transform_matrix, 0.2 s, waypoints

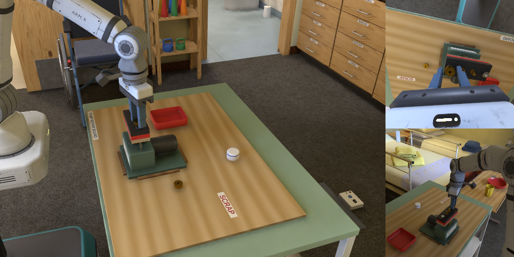R 466 -241 188, 0 0 -100, -31 95 0, 34. Base. Camera 367 -1162 746, 23 81 -54, 96 -27 0
matrix: -0.949 -0.315 -0.004 0.466 -0.315 0.949 0.002 -0.241 0.003 0.003 -1.000 0.188; gripper: 0.034
base: 0.000 0.000 0.000

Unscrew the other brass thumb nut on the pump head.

matrix: -0.990 0.142 -0.003 0.466 0.142 0.990 0.004 -0.240 0.004 0.003 -1.000 0.188
